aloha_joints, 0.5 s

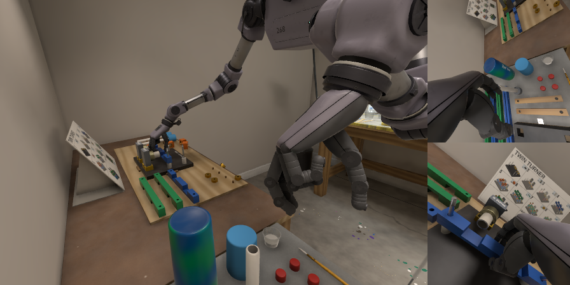R joints -7 40 74 55 -35 -19, 406 -561 87, 1 1 -100, 100 1 1, 32, tips 15 23 124, 23 70 126, 5 70 125, -12 41 60, -27 39 54. L joints 9 20 119 31 -103 -49, 450 343 298, 4 38 -93, -52 80 30, 65, tips 15 -7 125, 24 -86 125, 5 -87 125, -11 -40 66, -27 -37 60. Torso joints 796. Base. Camera 686 470 466, -48 -81 -32, -85 53 -5
[0.149, 0.353, 2.071, 0.541, -1.795, -0.858, 0.67, 0.015, -0.007, 0.125, 0.024, -0.086, 0.125, 0.005, -0.087, 0.125, -0.011, -0.040, 0.066, -0.027, -0.037, 0.060, -0.117, 0.700, 1.293, 0.955, -0.611, -0.326, 0.33, 0.015, 0.023, 0.124, 0.023, 0.070, 0.126, 0.005, 0.070, 0.125, -0.012, 0.041, 0.060, -0.027, 0.039, 0.054, 0.796, 0.000, 0.000, 0.000]

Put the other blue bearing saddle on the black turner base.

[0.150, 0.356, 2.071, 0.543, -1.795, -0.857, 0.67, 0.015, -0.007, 0.124, 0.024, -0.086, 0.126, 0.005, -0.088, 0.125, -0.011, -0.040, 0.065, -0.027, -0.037, 0.060, -0.266, 0.831, 1.572, 0.845, -0.651, -0.011, 0.36, 0.015, 0.022, 0.124, 0.023, 0.072, 0.126, 0.005, 0.072, 0.125, -0.011, 0.040, 0.066, -0.027, 0.038, 0.059, 0.796, 0.000, 0.000, 0.000]
